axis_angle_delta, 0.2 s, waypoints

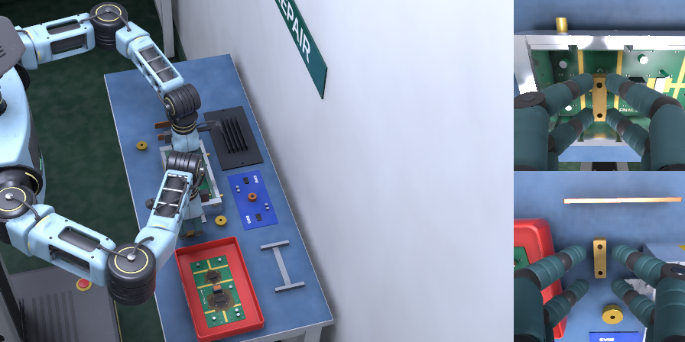R 427 -164 837, 0 0 -100, -1 100 0, 22, tips 19 -19 131, 19 19 131, -19 19 131, -19 -18 131. L 464 30 842, 0 0 -100, 1 -100 0, 7, tips 19 12 131, 19 -12 131, -19 -11 131, -19 12 130. Base. Camera 254 -1244 2349, 19 61 -77, 96 -26 3

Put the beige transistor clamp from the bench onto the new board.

right position: 0.0 0.1 -0.4; rotation: 0.03 0.05 1.00 0.9; gripper: 2.1; index: 0.0 0.0 0.0; middle: 0.0 0.0 0.0; ring: 0.0 0.0 0.0
left position: 0.0 -0.1 -0.2; rotation: 0.07 0.12 0.99 0.5; gripper: 0.0; thumb: 0.0 -1.1 -0.5; index: 0.0 1.9 -1.0; middle: 0.0 1.9 -1.0; ring: 0.0 -1.8 -0.8
base: 0.0 0.0 0.0
